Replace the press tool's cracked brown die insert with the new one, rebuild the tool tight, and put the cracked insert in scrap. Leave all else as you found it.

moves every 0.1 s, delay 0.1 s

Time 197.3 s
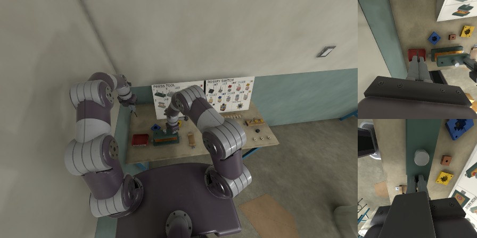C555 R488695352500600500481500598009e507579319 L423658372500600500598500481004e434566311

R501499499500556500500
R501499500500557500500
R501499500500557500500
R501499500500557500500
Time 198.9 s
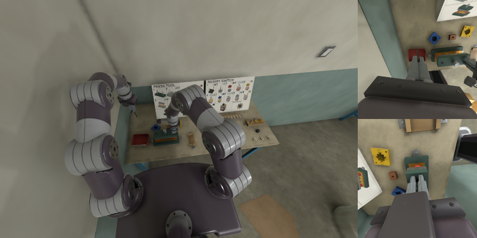C555 R487695352500600499500499400009e506579320 L423658372500600500598500481004e434566312

R501499500501556500500
R501499499500553500500
R501499499500533500500
R501499499500513500510
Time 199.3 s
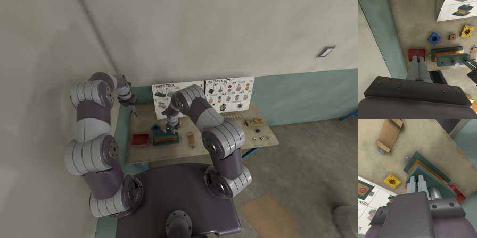C555 R487695352500600500430500428009e506579319 L423658372500600500598500481004e434566312

R501499499500502500509
hold
hold
R501499499
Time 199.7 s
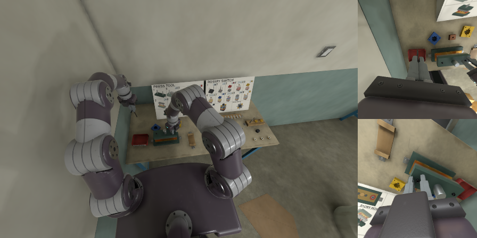C555 R487695352500600500427500431018e506578319 L423658372500600500598500481004e434566311

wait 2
R501499499500477500500
R501499499500454500500
R501500499500444500500
R501500499500444500500
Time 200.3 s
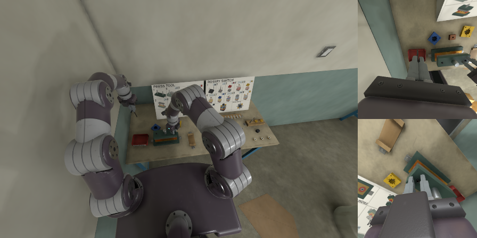C555 R488695352500600500462500407018e506579319 L423658372500600500598500481004e434566311

R501499499500444501500
R500499499500444501500
R500499499500444501500
R500499499500443500500
